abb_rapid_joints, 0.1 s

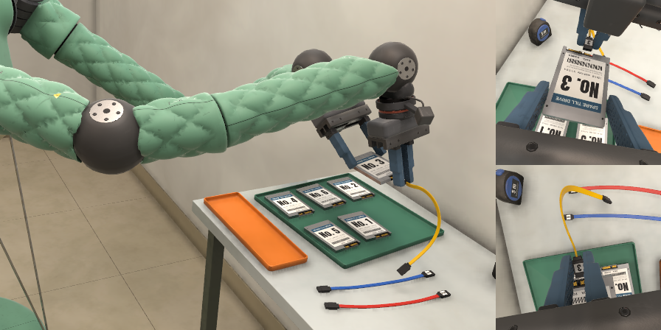R joints 84 10 -66 54 -123 93 -101, 1075 -26 188, 29 -6 -96, -63 -76 -14, 13. L joints 54 16 -33 91 -141 74 -4, 998 40 189, 67 -42 -61, -62 -77 -14, 69. Torso joints 585. Camera 1023 -1119 671, -20 88 -42, 96 26 10
T_ROB_R: MoveAbsJ [83.6,10.0,-66.3,54.1,-122.8,93.0,-100.8], vmax, fine, tool0;
T_ROB_R: g_MoveTo 13.0;
T_ROB_L: MoveAbsJ [53.8,16.4,-32.5,90.8,-141.1,74.3,-3.7], vmax, fine, tool0;
T_ROB_L: g_MoveTo 69.2;
Set_torso [584.5];

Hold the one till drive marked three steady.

T_ROB_R: MoveAbsJ [83.1,10.4,-65.9,55.4,-123.7,93.1,-99.8], vmax, fine, tool0;
T_ROB_R: g_MoveTo 0.0;
T_ROB_L: g_MoveTo 59.0;
